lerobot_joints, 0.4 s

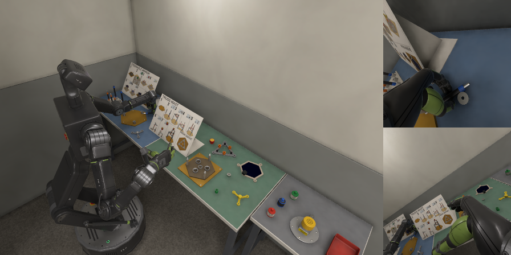R joints -14 39 73 122 -66 91 -132, 277 -381 376, 23 92 -31, 97 -25 0, 96, tips 15 -12 123, 21 106 124, 4 106 125, -13 107 122, -28 104 102. L joints 48 12 -5 47 -15 -85 66, 609 373 17, -8 -12 -99, -33 -93 14, 23, tips 15 -28 124, 23 -65 125, 6 -66 125, -10 -40 66, -21 -39 60. Torso joints 440. Base. Camera -64 -1099 1141, 46 63 -63, 82 -57 4
{"right_j1.pos": -14.3, "right_j2.pos": 39.0, "right_j3.pos": 72.6, "right_j4.pos": 122.1, "right_j5.pos": -66.4, "right_j6.pos": 90.7, "right_j7.pos": -132.4, "right_grip.pos": 100, "right_thumb_x.pos": 15.0, "right_thumb_y.pos": -12.1, "right_thumb_z.pos": 123.0, "right_index_x.pos": 21.1, "right_index_y.pos": 105.7, "right_index_z.pos": 124.2, "right_middle_x.pos": 4.0, "right_middle_y.pos": 106.3, "right_middle_z.pos": 125.3, "right_ring_x.pos": -12.5, "right_ring_y.pos": 106.7, "right_ring_z.pos": 121.6, "right_little_x.pos": -28.1, "right_little_y.pos": 104.4, "right_little_z.pos": 102.2, "left_j1.pos": 47.7, "left_j2.pos": 11.6, "left_j3.pos": -5.5, "left_j4.pos": 47.1, "left_j5.pos": -15.4, "left_j6.pos": -84.6, "left_j7.pos": 66.0, "left_grip.pos": 23, "left_thumb_x.pos": 15.5, "left_thumb_y.pos": -28.1, "left_thumb_z.pos": 124.5, "left_index_x.pos": 23.4, "left_index_y.pos": -65.2, "left_index_z.pos": 125.2, "left_middle_x.pos": 6.3, "left_middle_y.pos": -66.0, "left_middle_z.pos": 125.1, "left_ring_x.pos": -9.9, "left_ring_y.pos": -39.7, "left_ring_z.pos": 65.6, "left_little_x.pos": -21.5, "left_little_y.pos": -38.9, "left_little_z.pos": 59.5, "t1.pos": 439.9, "forward.pos": 0.0, "left.pos": 0.0, "turn_left.pos": 0.0}

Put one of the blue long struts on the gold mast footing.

{"right_j1.pos": -14.3, "right_j2.pos": 39.0, "right_j3.pos": 72.5, "right_j4.pos": 122.1, "right_j5.pos": -66.5, "right_j6.pos": 90.7, "right_j7.pos": -132.3, "right_grip.pos": 100, "right_thumb_x.pos": 14.9, "right_thumb_y.pos": -12.0, "right_thumb_z.pos": 123.1, "right_index_x.pos": 21.1, "right_index_y.pos": 105.6, "right_index_z.pos": 124.2, "right_middle_x.pos": 3.9, "right_middle_y.pos": 106.3, "right_middle_z.pos": 125.3, "right_ring_x.pos": -12.6, "right_ring_y.pos": 106.7, "right_ring_z.pos": 121.6, "right_little_x.pos": -28.2, "right_little_y.pos": 104.3, "right_little_z.pos": 102.2, "left_j1.pos": 47.7, "left_j2.pos": 11.5, "left_j3.pos": -5.5, "left_j4.pos": 46.7, "left_j5.pos": -15.2, "left_j6.pos": -84.4, "left_j7.pos": 66.0, "left_grip.pos": 7, "left_thumb_x.pos": 14.6, "left_thumb_y.pos": -36.6, "left_thumb_z.pos": 124.5, "left_index_x.pos": 23.6, "left_index_y.pos": -57.7, "left_index_z.pos": 125.5, "left_middle_x.pos": 6.3, "left_middle_y.pos": -57.2, "left_middle_z.pos": 125.1, "left_ring_x.pos": -9.9, "left_ring_y.pos": -39.7, "left_ring_z.pos": 65.6, "left_little_x.pos": -20.5, "left_little_y.pos": -38.8, "left_little_z.pos": 59.5, "t1.pos": 439.9, "forward.pos": 0.0, "left.pos": 0.1, "turn_left.pos": 0.0}
